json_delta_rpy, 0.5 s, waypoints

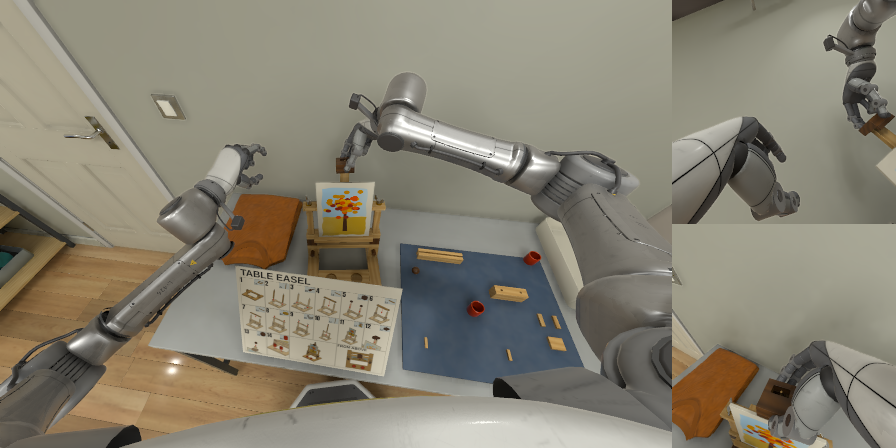R 679 -96 398, -15 45 -88, 97 -11 -23, 42, tips 14 20 134, 26 78 136, 7 78 135, -11 47 60. L 663 130 418, 71 -38 -60, -54 26 -80, 28, tips 14 -20 134, 16 -82 135, 7 -47 80, -11 -44 71. Base. Camera 131 -8 825, 62 -7 -79, -11 -99 0

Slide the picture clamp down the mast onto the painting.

{"right": {"position": {"x": -0.7, "y": 1.3, "z": -1.2}, "rotation": {"roll": 1.0, "pitch": -2.1, "yaw": -0.1}, "grip": 0.27, "thumb": {"thumb_x": -1.1, "thumb_y": 16.8, "thumb_z": -3.4}, "index": {"index_x": -0.5, "index_y": -7.3, "index_z": -1.2}, "middle": {"middle_x": -0.4, "middle_y": -7.4, "middle_z": -2.1}, "ring": {"ring_x": 0.0, "ring_y": 0.1, "ring_z": 0.0}}, "left": {"position": {"x": 0.1, "y": 0.0, "z": 0.0}, "thumb": {"thumb_x": -0.2, "thumb_y": 0.8, "thumb_z": 0.0}, "index": {"index_x": -0.4, "index_y": -0.4, "index_z": -0.3}, "middle": {"middle_x": 0.0, "middle_y": -0.2, "middle_z": -0.4}, "ring": {"ring_x": 0.0, "ring_y": 0.0, "ring_z": 0.1}}}
